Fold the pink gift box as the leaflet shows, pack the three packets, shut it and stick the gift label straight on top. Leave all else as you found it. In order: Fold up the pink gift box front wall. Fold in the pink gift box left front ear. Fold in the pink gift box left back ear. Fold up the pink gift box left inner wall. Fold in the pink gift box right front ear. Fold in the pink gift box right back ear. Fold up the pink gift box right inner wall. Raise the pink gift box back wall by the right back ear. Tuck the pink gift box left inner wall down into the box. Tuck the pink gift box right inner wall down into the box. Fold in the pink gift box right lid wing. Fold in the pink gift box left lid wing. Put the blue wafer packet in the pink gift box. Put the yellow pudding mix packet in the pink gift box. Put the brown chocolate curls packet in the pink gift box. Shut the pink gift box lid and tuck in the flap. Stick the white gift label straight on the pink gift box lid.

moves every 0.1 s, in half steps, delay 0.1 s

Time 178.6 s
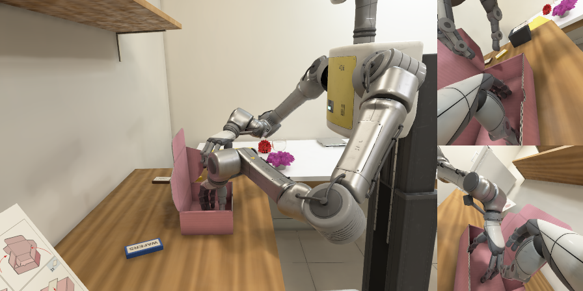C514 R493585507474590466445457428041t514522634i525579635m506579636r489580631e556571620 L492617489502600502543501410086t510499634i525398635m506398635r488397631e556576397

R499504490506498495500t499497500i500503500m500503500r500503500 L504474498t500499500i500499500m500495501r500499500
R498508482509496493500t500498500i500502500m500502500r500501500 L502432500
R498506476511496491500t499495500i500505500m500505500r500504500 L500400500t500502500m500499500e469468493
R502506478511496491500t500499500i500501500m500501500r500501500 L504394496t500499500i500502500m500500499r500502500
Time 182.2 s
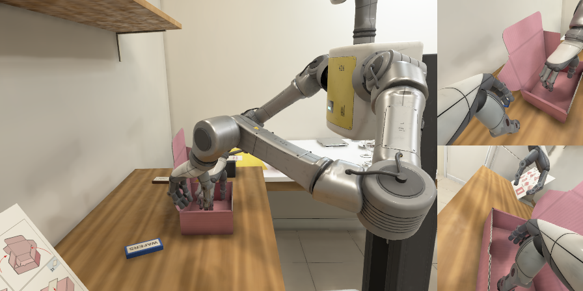C514 R493609489502600496449497414086t510500633i525602635m507603636r489602631e532564597 L481584436513597520586499449042t514478634i525421635m507420635r489420631e569556369

R502544502 L437498536506480497500
R504516502 L494496545502490504500
Rt500501501 L538500539501502512500
Rm500499500 L554502523504514522500
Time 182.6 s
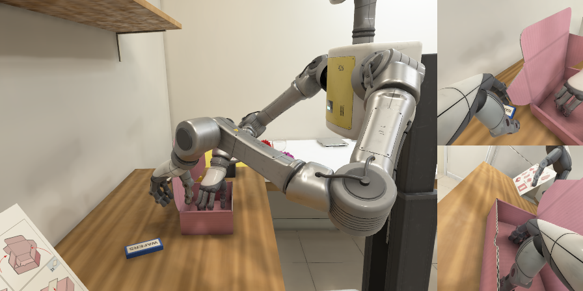C514 R492617489501600497449498414087t510500633i525602635m506603635r489602631e535568595 L469584444511596526592501461042t514478634i525420635m507420635r489420631e560559377

L554504519506520528500
R504514504 L550504526507522530500
L541506534507520532500i501502500
L530506543507518534500
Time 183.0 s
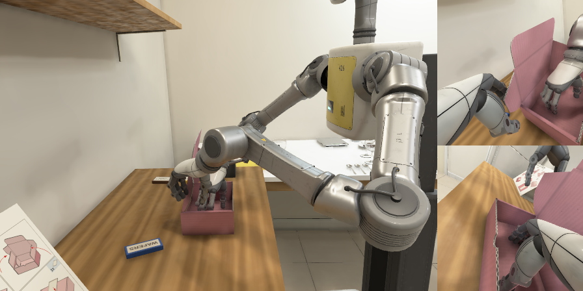C514 R492617488501600497450498414087t510498634i525602635m507601635r489602631e534568595 L479585448495596529584520449043t514478634i524419635m507420635r489420631e572565374

Rt501503500 L523506552507516534500i502502500
Rt501504500 L517506557507512535500
Rm499502501 L511508559509510535500i503498500
Rt501507501m500504501 L506510566509510535500
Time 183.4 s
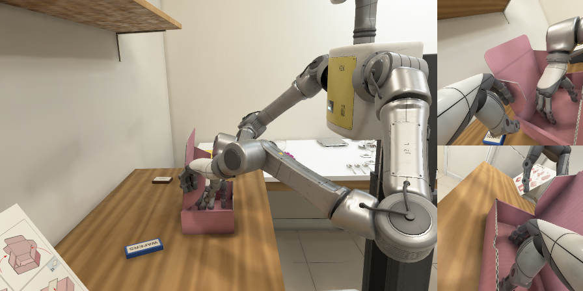C514 R492617489501600497449498414088t510496633i525602635m506600635r489602631e535568595 L482586458474590535571543444040t514478634i524424635m507420635r489420631e581574378

Rt501507501 L498512566509508529500i501497500
R502512502t501507501 L490512567506504524500i499499500
Rt501508501m500504501 L477510556503502516500e485538558
L464508541m500497501e468520543
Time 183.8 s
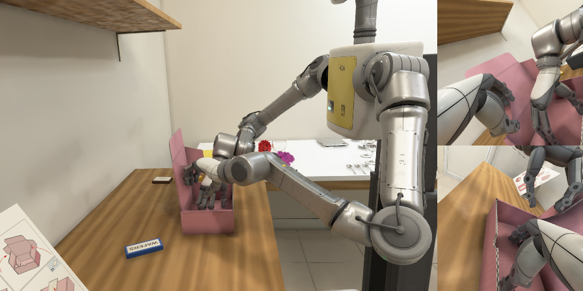C514 R492617489501600497449498414088t510497633i525602635m506601635r489602631e535568595 L481588472458581541558559444041t514478634i526421635m506422635r489421631e585585388

Rt501509501 L464502523m500499500e464504525
Rm500504501 L481500510r500497500
L511498489500502498500
Rt501510502 L545494468498504498500r500495501
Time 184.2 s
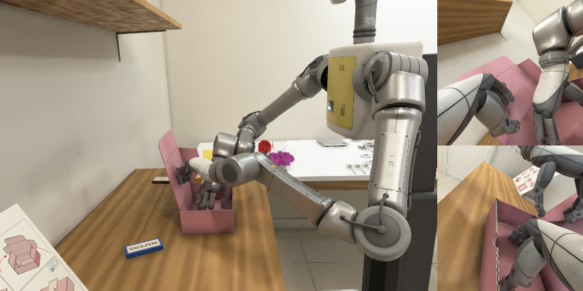C514 R492617489501600497449498414088t510498633i525602635m506601635r489602631e535568595 L475588476457580541557559444042t514478634i525421635m506420635r489422631e580588395

Rm500505501 L559488465493510495500
L553488481487518489500
Rt502510501 L540488496483524485500r500501500
Rt501506501i500499500m500503500 L535488505482526484500
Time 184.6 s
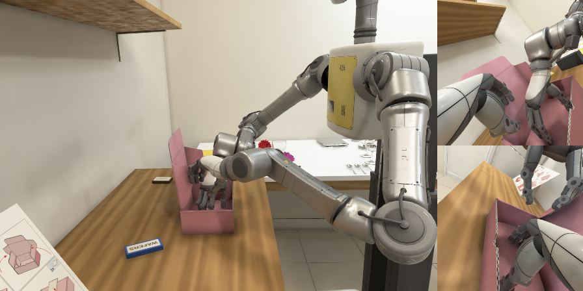C514 R493617489501600497449498414087t510498634i525602635m506602636r489602631e535568596 L486587471465585540554553435042t514478634i525421635m507420635r489418632e584581384

Rt500507501i500497501m500499500 L529488505485522485500
Rt500512501i500494501m500497500 L520490502491514491500r500501500
Rt500514501i500494501m500497500 L512494501495508494500
Rt500514501i500495500m500497500
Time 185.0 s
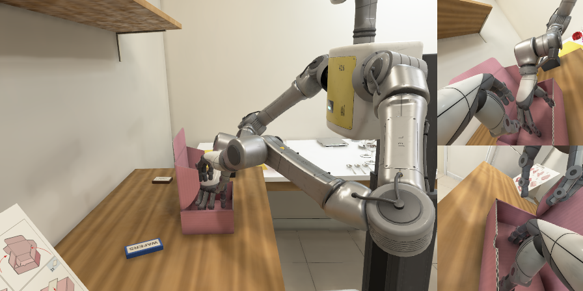C514 R492617489501600497449498414086t510497634i525598636m506601635r489602631e535568595 L492585471477591535549542424042t514478634i525421635m507420635r489420632e577569375

Rt500514501i500498500
Rt500512501i500501500m500498500
Rt500510501i500503500
Rt500508501i500504500m500499501
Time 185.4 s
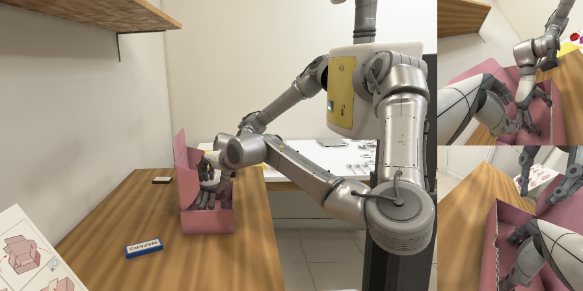C514 R492617489501600497449498414085t510498634i525595636m506601635r489602631e535568595 L492585471478591535549542423042t514478634i525421635m507420635r489420632e576567374

Rt500506501
Rt500506501i500502500 L500500500
Rt500509501
Rt501512501i500498500m500498500
Rt501514501i500496500 L500498502
Rt501515501
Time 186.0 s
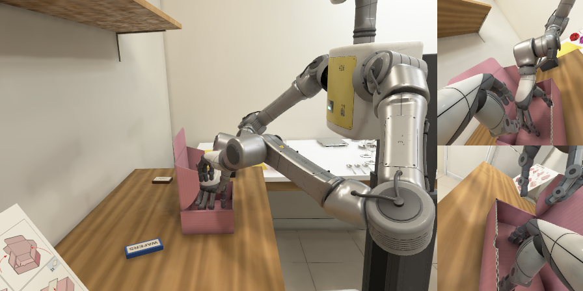C514 R492617489501600497449498414087t510497634i525599636m506601635r489602631e535568595 L492585471478591535549542423042t514478634i525421635m507420635r489420632e576567374

R502506502t501514501 L502498502498500498500t500502500i500498500m500498500r500497500
R502468502t500511501i500501500m500498501 L512498503487500493500t499503500i500496500m500497500r500496500
R502424500t500504501i500505500m500500501r500501500 L524498504477500486500t500502500i500498500m500498500r500498500
R502394502t499492499i500508499m500504500r500502500 L530496503470500483500t499504500i500496500m500496500r500496500
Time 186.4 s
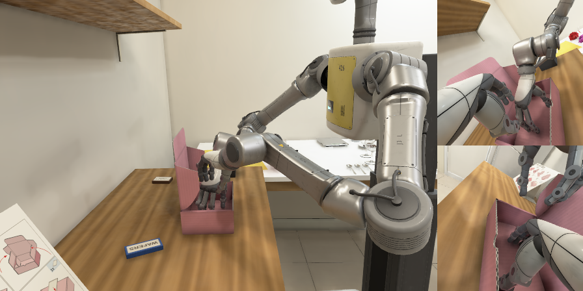C514 R493615489502600497449498414075t511507634i525595636m506600635r489602631e534567596 L493585471480593532550538422045t514480634i525419635m507419635r489418632e574567374

R510390501t499494499i500504499m500501500r500499500 L534496503468500481500t500502500i500499500m500499500r500499500
R530402499502500502500t499494499i500505499m500503500r500501500 L535496493468498481500t499505500i500493500m500496500r500495500
R548412500504500502500m500502500r500501500 L542504480470496479500t500501500i500496501m502497501r500499500
R562438523506500501500i501509499 L546510452476494482500t499504500i500493500m502490501r500496500e504470478
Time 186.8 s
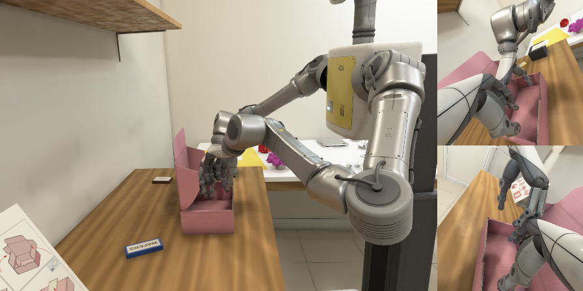C514 R495596490501600496449497414083t510500634i524597636m506602636r489603631e529559598 L499584469492599511554514417048t513483634i525417635m504420634r489415632e566560374

R571468550506500501500i501509498 L540510426485492487500t499506500i500490500m502485501r500494500
R563490581504502502500i500502499e535486573 L518506408491486495500i500493500m501491500
R549494598502504500500i500499500e548482588 L490504407496480498500i500497500m500497500
R528496608502510498500e557478595 L456510418498476498500i500501500
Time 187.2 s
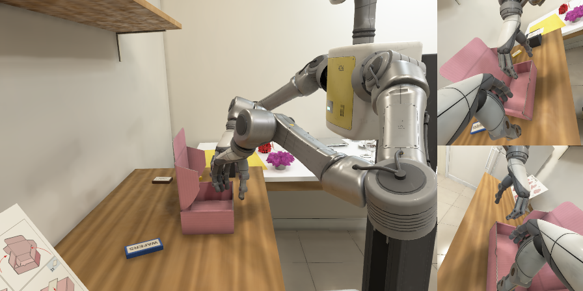C514 R507587499499600499448499415091t510498634i525606635m506604635r489604631e532556608 L506586454500600500561500421066t512489634i525407635m507407635r489409632e574553366

R512498609502514498500 L432512436498476500500
R496500607502518498500i500499500 L414514456498484500500m500501500
R485500602502524498500 L405514470498496500500
R481502582502530500500 L401514489500510502500
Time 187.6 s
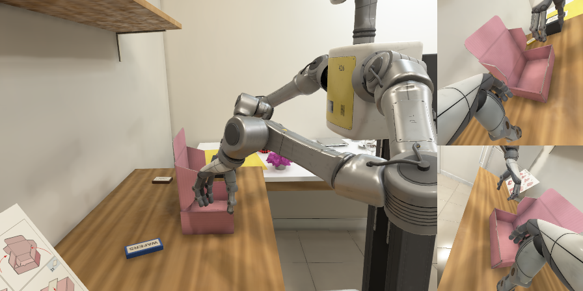C514 R510587522500600499440499420090t510498634i525605635m506604635r489604631e546551628 L493588439501600500573499431067t512490634i525408635m506408635r489408632e575550364

R483502556500534500500 L400514503500520502500
R485502531500538500500 L399514511500524502500
R485502517502538500500 L399514513498526502500
R486502505502536500500 L399514515498528502500
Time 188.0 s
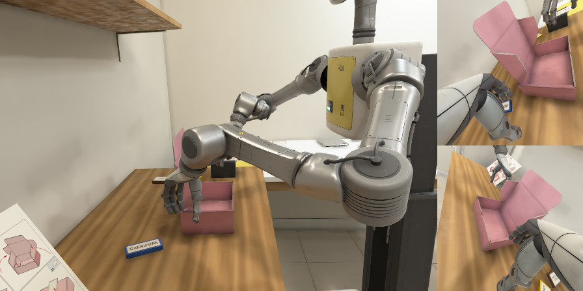C514 R506587535500600499422499437090t510498634i525604635m506604635r489604631e554551634 L472592438501600500564499423067t512490634i525408635m506408635r489408632e560550371

R488502499500536500500 L399514515500528502500
R488504497500536500500 L399514515500526502500
R488502497502534502500 L405512515500524502500
R492502499502526502500 L433508512498518502500
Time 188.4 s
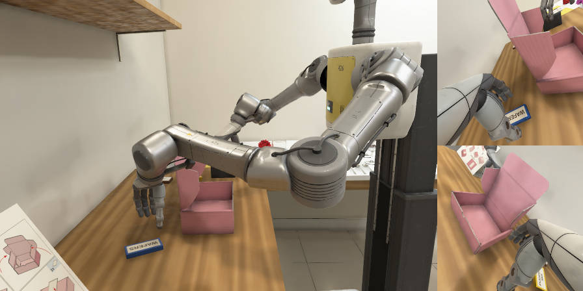C514 R503588535500600499408500460090t510498634i525604635m506604635r489604631e552557629 L450596440502600500548499412067t512490634i525408635m506408635r489408632e540547386

R498500498500514500500 L465504507498512502500
R502498500500506500500 L488498503
R504496500
L502498502
